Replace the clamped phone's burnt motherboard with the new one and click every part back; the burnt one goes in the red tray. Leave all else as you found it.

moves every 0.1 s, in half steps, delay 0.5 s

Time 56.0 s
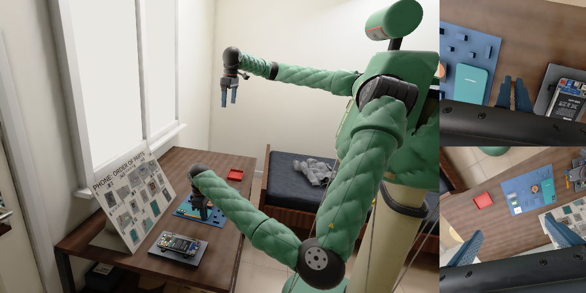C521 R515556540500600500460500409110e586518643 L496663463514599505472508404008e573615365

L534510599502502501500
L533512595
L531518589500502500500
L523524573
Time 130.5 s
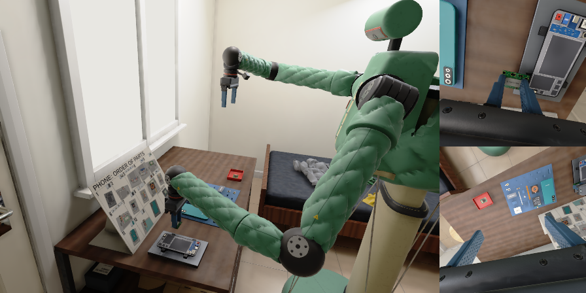C521 R515556540500600500460500409110e586518643 L465666451500600500473500404027e563613371

L502502500
hold
hold
hold
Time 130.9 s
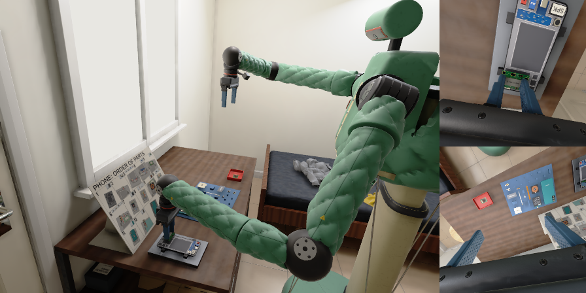C521 R515556540500600500460500409110e587518643 L461669439500600500473500404027e564610365

L502500501
L502506501
L502504501
L502500501
L502502500
L504506499
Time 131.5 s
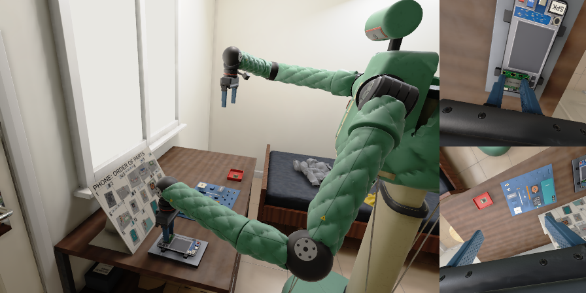C521 R515556540500600500460500409110e586518643 L461670439500600500473500404027e564610365

L504510499
L504516501
L502520501
L502520501
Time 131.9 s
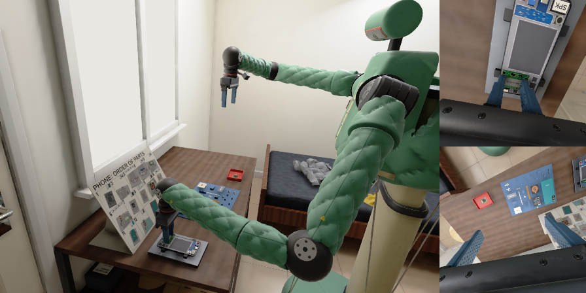C521 R515556540500600500460500409110e587518643 L461671439500600500473500404027e564610366

L502522500
hold
hold
hold
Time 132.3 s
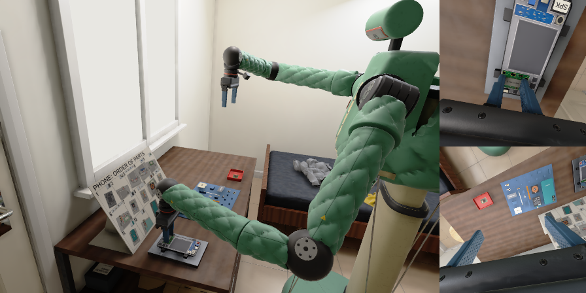C521 R515556540500600500460500409110e586518643 L461672439500600499473499404027e565611366

L502512500
L502502500
L502496501
L502492501
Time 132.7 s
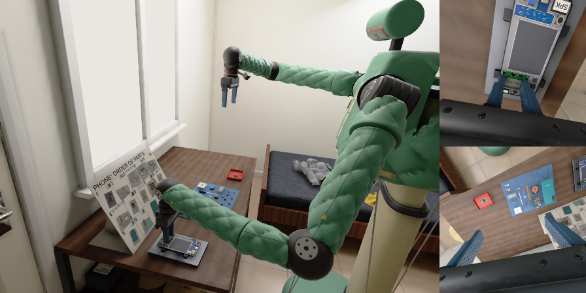C521 R515556540500600500460500409110e586518642 L461672439500600500473500404027e564611366

hold
hold
hold
hold
L502492501500500500510
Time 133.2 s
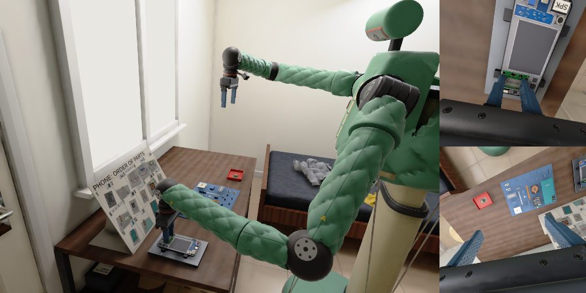C521 R514556540500600500460500409110e586518642 L461672439500600500473500404027e564611366

L502492501500500500509
hold
hold
L504494499
